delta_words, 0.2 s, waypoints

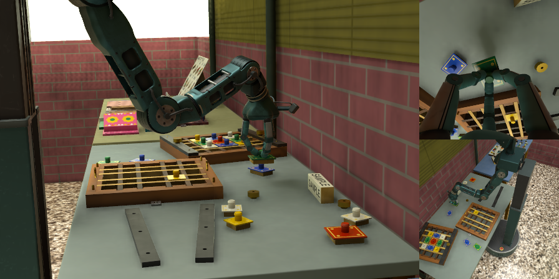R 134 347 1628, 1 100 1, -63 1 -78, 13, tips 0 -15 152, 14 8 152, -12 7 151. Base. Camera 438, -1 19 98, 100 3 0

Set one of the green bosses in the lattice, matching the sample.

R left 31 up 13 ccw 7 close 13t500508497i489494495m509495495 B500500500
